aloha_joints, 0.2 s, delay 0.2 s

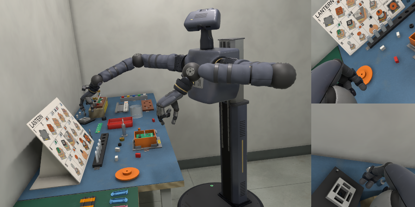R joints 100 59 -120 70 65 -60 78, 624 -555 79, 0 0 -100, 58 -81 0, 64, tips 15 7 125, 24 86 126, 7 86 125, -10 40 66, -21 39 59. L joints 119 83 -111 127 84 -59 23, 450 291 191, 1 0 -100, -91 42 -1, 15, tips 15 -26 125, 15 -68 125, 6 -43 74, -10 -40 66, -21 -39 60. Torso joints 637. Base. Camera 904 1241 555, -38 -89 -26, -91 41 -9
[2.081, 1.448, -1.937, 2.224, 1.470, -1.033, 0.395, 0.15, 0.015, -0.026, 0.125, 0.015, -0.068, 0.125, 0.006, -0.043, 0.074, -0.010, -0.040, 0.066, -0.021, -0.039, 0.060, 1.753, 1.025, -2.087, 1.216, 1.127, -1.045, 1.360, 0.66, 0.015, 0.007, 0.125, 0.024, 0.086, 0.126, 0.007, 0.086, 0.125, -0.010, 0.040, 0.066, -0.021, 0.039, 0.059, 0.637, 0.000, 0.000, 0.000]

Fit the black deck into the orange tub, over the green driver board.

[2.080, 1.447, -1.937, 2.223, 1.470, -1.032, 0.395, 0.15, 0.015, -0.026, 0.124, 0.015, -0.067, 0.125, 0.006, -0.043, 0.074, -0.010, -0.041, 0.065, -0.021, -0.039, 0.060, 1.658, 0.922, -2.067, 1.049, 1.164, -1.002, 1.368, 0.69, 0.015, 0.006, 0.125, 0.024, 0.087, 0.126, 0.007, 0.087, 0.126, -0.010, 0.040, 0.066, -0.021, 0.039, 0.059, 0.637, 0.000, 0.000, 0.000]
